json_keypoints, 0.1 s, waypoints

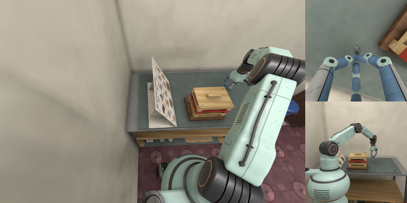R 541 -388 113, 0 -3 -100, 7 100 -3, 7, tips 0 -6 144, 7 7 142, -17 10 146. Base. Camera 38 206 737, 54 -3 -84, -5 -100 0
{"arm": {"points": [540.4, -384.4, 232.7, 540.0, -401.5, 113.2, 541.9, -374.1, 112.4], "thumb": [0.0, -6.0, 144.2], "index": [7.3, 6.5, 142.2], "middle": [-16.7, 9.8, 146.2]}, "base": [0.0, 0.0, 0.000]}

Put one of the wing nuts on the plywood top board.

{"arm": {"points": [525.8, -348.2, 282.6, 530.3, -364.0, 163.3, 525.3, -344.7, 162.3], "thumb": [0.0, -0.8, 141.5], "index": [3.3, 1.4, 139.3], "middle": [-15.7, 9.3, 146.2]}, "base": [-0.1, 0.1, 0.000]}
